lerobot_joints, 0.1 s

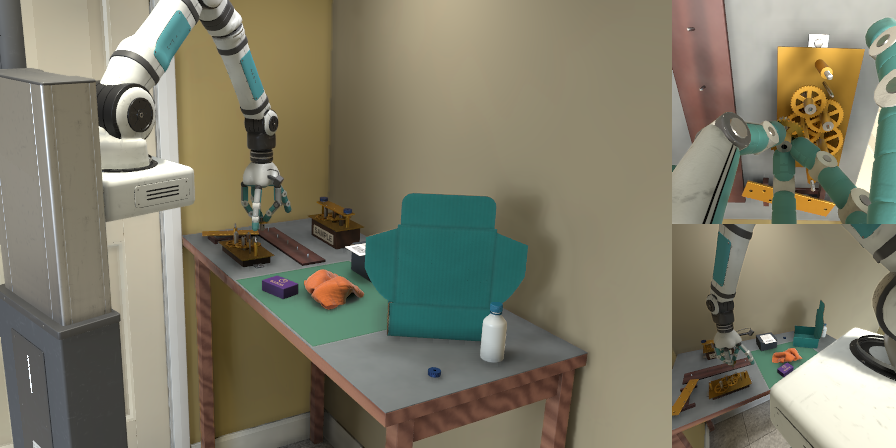R joints -16 40 110 0 31 -96, 538 135 117, 0 0 -100, -37 93 0, 8, tips 0 -12 145, 90 -29 145, 7 10 146, -7 10 146, -93 -30 143. Torso joints 803. Camera -653 -1302 663, 69 67 -29, 70 -71 2
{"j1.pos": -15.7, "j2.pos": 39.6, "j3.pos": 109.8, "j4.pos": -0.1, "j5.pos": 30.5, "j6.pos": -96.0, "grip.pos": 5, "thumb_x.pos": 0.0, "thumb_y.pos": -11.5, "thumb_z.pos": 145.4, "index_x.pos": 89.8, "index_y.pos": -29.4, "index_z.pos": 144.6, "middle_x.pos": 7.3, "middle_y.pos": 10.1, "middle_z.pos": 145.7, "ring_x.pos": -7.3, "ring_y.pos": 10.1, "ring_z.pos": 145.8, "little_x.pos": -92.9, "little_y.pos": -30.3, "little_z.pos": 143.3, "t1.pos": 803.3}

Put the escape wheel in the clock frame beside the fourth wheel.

{"j1.pos": -15.8, "j2.pos": 37.2, "j3.pos": 115.2, "j4.pos": -0.3, "j5.pos": 27.6, "j6.pos": -117.7, "grip.pos": 0, "thumb_x.pos": 0.0, "thumb_y.pos": -7.5, "thumb_z.pos": 143.5, "index_x.pos": 89.5, "index_y.pos": -29.3, "index_z.pos": 144.7, "middle_x.pos": 4.6, "middle_y.pos": 6.7, "middle_z.pos": 143.6, "ring_x.pos": -4.4, "ring_y.pos": 6.5, "ring_z.pos": 143.5, "little_x.pos": -88.9, "little_y.pos": -28.7, "little_z.pos": 144.7, "t1.pos": 803.3}
